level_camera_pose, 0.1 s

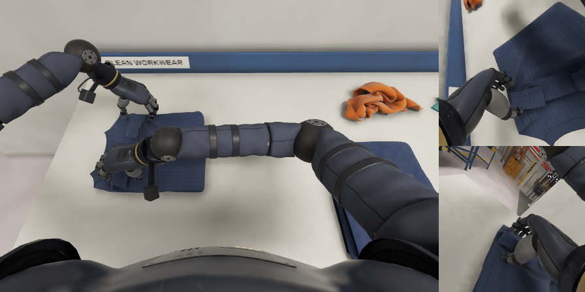R -264 523 202, -29 96 0, -96 -29 0, 57, tips 15 11 125, 21 83 125, 4 83 125, -13 83 122, -28 86 109. L -264 523 414, -23 97 -2, -97 -23 -12, 57, tips 15 -11 124, 21 -82 126, 4 -83 125, -13 -83 122, -27 -85 109. Base. Head 0 60. Camera 1387, 0 87 50, 100 0 0
R434631300471596500404471500057t500500500i500500500m500500500r500500500l500500500 L434631353477597498403477488057t500500500i500500500m500500500r500500500l500500500 B500500500 E500500

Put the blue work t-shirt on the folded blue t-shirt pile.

R434631300470595500405470500060t500498500i500501500m500501500r500501500l500501500 L434631353476597498404476488060t500502500i500499500m500499500r500499500l500499500
